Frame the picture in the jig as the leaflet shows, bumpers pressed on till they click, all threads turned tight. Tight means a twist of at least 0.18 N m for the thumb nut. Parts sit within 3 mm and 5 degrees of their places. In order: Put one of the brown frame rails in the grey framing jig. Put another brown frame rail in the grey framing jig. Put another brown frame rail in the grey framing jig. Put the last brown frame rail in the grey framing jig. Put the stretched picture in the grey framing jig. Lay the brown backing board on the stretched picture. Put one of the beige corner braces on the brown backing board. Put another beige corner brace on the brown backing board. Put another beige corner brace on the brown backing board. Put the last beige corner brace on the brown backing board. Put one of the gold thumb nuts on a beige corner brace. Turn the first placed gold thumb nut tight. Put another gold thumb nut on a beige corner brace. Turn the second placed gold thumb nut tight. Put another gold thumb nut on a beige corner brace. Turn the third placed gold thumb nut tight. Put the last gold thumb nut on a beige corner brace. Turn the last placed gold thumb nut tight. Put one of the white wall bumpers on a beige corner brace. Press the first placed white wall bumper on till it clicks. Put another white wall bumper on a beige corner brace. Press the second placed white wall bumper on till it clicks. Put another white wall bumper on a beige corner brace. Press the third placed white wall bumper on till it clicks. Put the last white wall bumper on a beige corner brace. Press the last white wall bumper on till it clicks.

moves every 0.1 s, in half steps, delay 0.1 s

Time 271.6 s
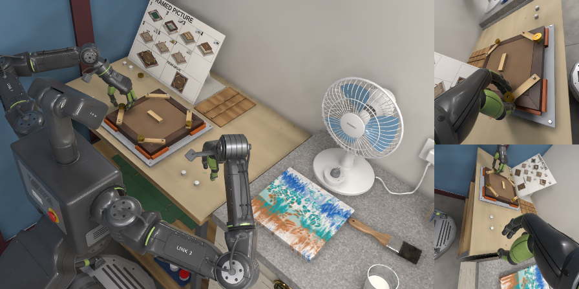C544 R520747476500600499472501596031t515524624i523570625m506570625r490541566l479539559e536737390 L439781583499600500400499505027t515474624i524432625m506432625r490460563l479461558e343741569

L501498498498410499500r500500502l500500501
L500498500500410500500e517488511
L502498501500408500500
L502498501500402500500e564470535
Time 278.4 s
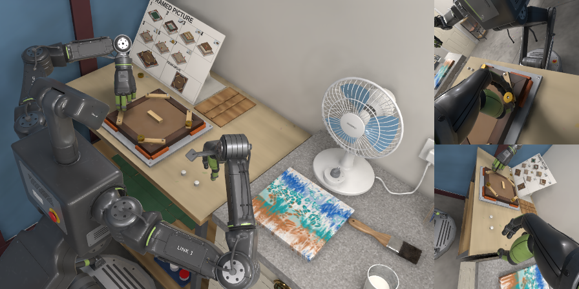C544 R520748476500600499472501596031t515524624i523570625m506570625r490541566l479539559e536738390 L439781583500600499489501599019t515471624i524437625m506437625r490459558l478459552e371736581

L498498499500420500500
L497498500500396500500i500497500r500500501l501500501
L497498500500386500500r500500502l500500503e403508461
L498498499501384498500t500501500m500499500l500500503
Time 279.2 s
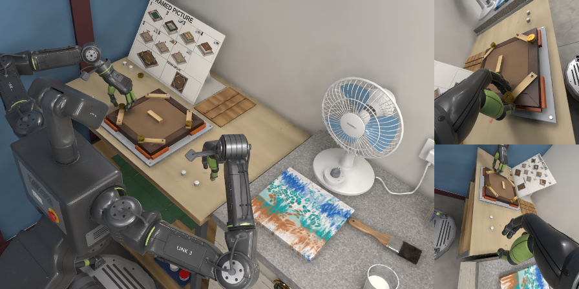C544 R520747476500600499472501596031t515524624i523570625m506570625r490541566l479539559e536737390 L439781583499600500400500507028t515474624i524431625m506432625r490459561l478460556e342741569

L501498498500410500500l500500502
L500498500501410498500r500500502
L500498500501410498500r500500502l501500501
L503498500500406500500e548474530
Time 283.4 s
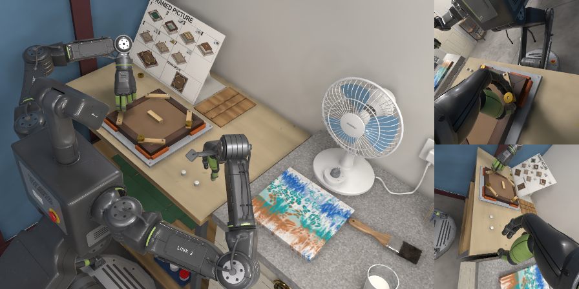C544 R520748476500600499472501596031t515524624i523570625m506570625r490541566l479539559e536738391 L439781583499600500477500597028t515475625i524432625m506432625r490460566l478461559e367736580

L497498498500400500500
L498496499501398498500
L498498499501398498500
L498498499500398500500
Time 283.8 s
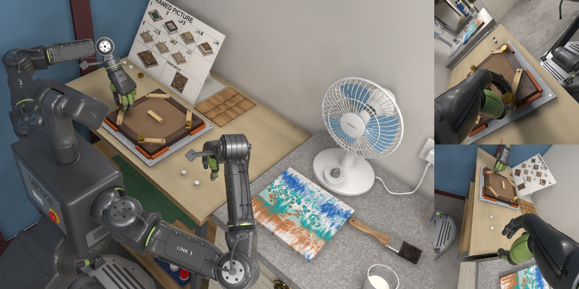C544 R520747476500600499472501596031t515524624i523570625m506570625r490541566l479539559e536738391 L439781583499600500424499565028t515475625i524432625m506432625r490460566l478461559e354738575

L501496498500402497500
L501496498500408497500
L501498498500410500500
L501498498500412500500e493494492
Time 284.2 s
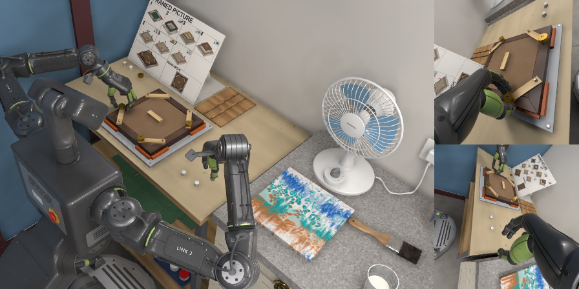C544 R520747476500600499472501596031t515524624i523570625m506570625r490541566l479539559e536738391 L439781583500600499401500489028t515475625i524432625m506432625r490460566l478461559e341741568

L500498500500410500500
L500498500500408500500
L500500500500406500500
L502500501500404500500e570466538
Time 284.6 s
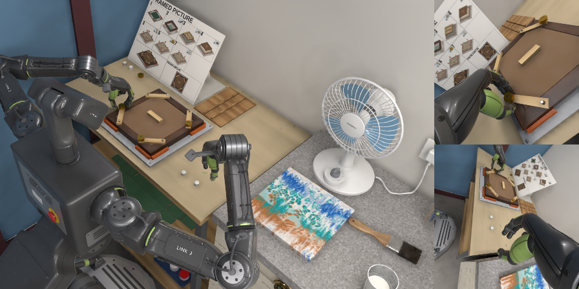C544 R520747476500600499472501596031t515524624i523570625m506570625r490541566l479539559e536738390 L439781582500600499423500436028t515475625i524432625m506432625r490460566l478461559e343739569

L502500501499402502500t500494500i500503501m500504501
L502498501500416503500
L500498500500440503500t500494500i500505500m500505500
L500500500500488503500t500499500i500507500m500506500
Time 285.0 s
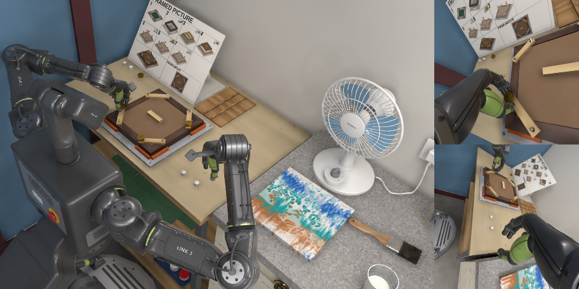C544 R520747476500600499472501596031t515524624i523570625m506570625r490541566l479539559e536738390 L439781583501600500486500401021t515471625i524434626m506435626r490460566l478461559e361732578

L498502499499534502500t500498499i500502499m500501499
L497502498499572502500t501492498i499503499m500502499
L497500498500594500500t501487496i499505498m500503498r500500497l501500498
L498500499500600500500t501485496i499508498m500506498
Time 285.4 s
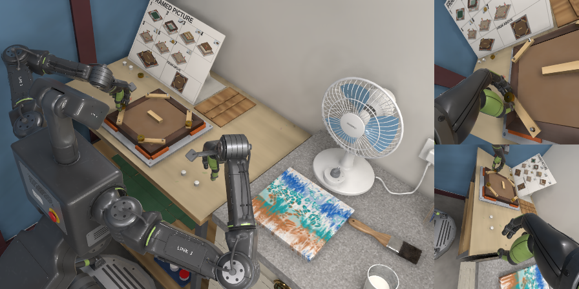C544 R520747476500600499472501596031t515524624i523570625m506570625r490541566l479539559e536738390 L439781583500600500456500410018t515469624i524435626m506437625r490460566l478461559e350737573

L500500500500596500500t500487496r500500497l501499497
L500498500498592499500r500500497
L500500500498592499500l500500498
L500500500500590497500r500500497l500500498
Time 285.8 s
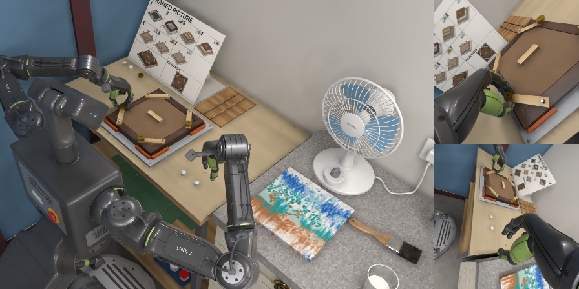C544 R520747476500600499472501596031t515524624i523570625m506570625r490541566l479539559e536738390 L439781583499600499412499452017t515468624i524436626m506437625r490460562l479460556e342741569

L498498499500592497500
L500500497500592500500r500500497l500499498e529486518
L501500498500596500500
L501498498500604500500t502487497r499499498l500499498
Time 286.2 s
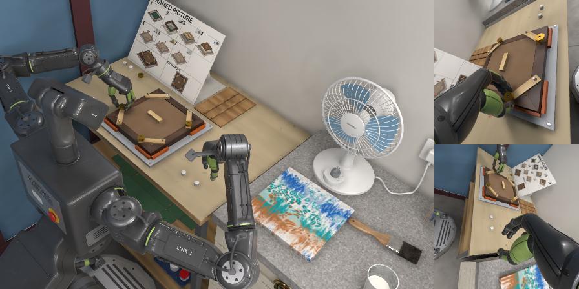C544 R520747476500600499472501596031t515524624i523570625m506570625r490541566l479539559e536737390 L439781583500600499402500518017t515468624i524436626m506437625r491460559l479460554e344740570

L500500497500612500500
L500500497500618500500e596482540
L500500497500614500500t501490497i499505498m500504498r500499499
L500498497500592500500t500496499i500502500m500501500r501500500
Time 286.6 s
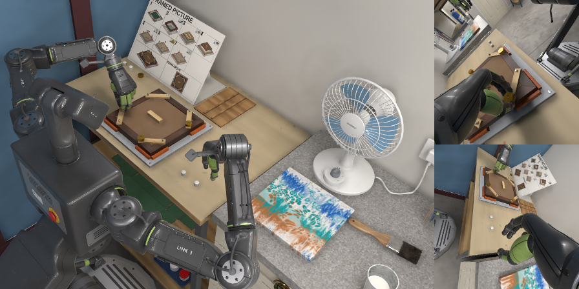C544 R520747476500600499473501596031t515524624i523570625m506570625r490541566l479539559e536738390 L439781583500600499446501584017t515469625i524437626m506438625r490459557l478459552e360737578

L500498497500564500500t500501500i500499500m500498500
L497498498502514501500t500502500i500496500m500496500r500501501
L497498498502462501500t499504500i500494500m500494500e468498492
L497498500502420501500t499504499r499500503l500501502
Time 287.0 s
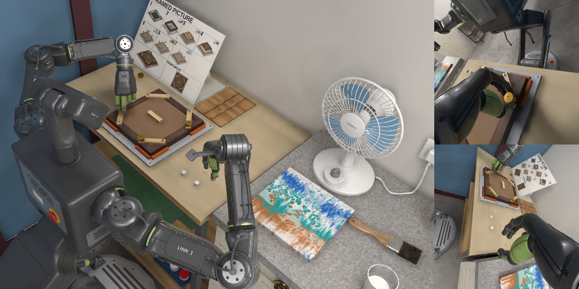C544 R520747476500600499472501596031t515524624i523570625m506570625r490541566l479539559e536738391 L439781583500600499488501599021t515472625i524435626m506436625r491459557l478459552e371736581

L497498500502394501500t500503499i499498500r500500503l500502505
L498500499501386498500t500501500i499501500
L498498499501384498500r500499504l500500503
L500498500501392498500r500500504l500500502
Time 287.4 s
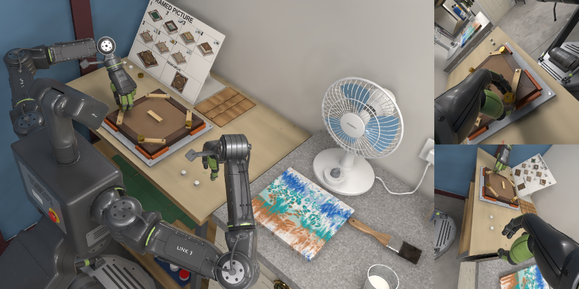C544 R520747476500600499472501596031t515524624i523570625m506570625r490541566l479539559e536738390 L439781583499600500426500567029t515475624i524432626m506431625r490460561l478461556e354738576

L500498500501402498500r500499503
L501498498501406498500r500500502l501500502
L501498498498410499500
L501498498498410499500r500501501
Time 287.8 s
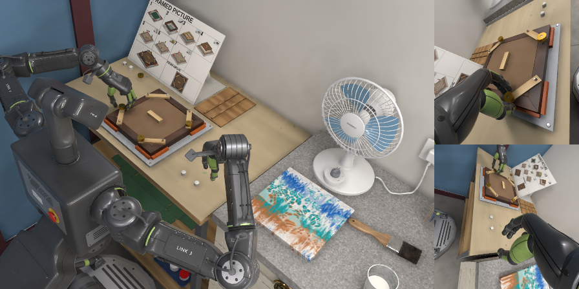C544 R520747476500600499472501596031t515524624i523570625m506570625r490541566l479539559e536738390 L439781583499600500400499498029t515475625i524432626m506431625r490459565l478461558e342741569

L500498500500410500500r500501501e508488503
L500498500500410500500
L502498501500408500500
L501502498500400500500l500501500e571466539
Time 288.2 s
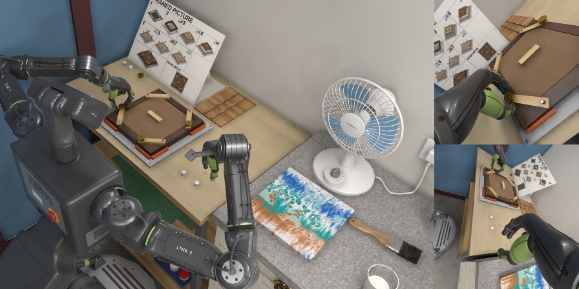C544 R520747476500600499472501596031t515524624i523570625m506570625r490541566l479539559e536737390 L439781583500600499428500430029t515475625i524432626m506431625r490460566l479460559e346738571

L502500501502398501500t500494500i500506500m500505500
L502496501500414503500
L502498501500444503500t501493500i500507500m500505500
L500498500502492501500t504491499i500502499m500505500
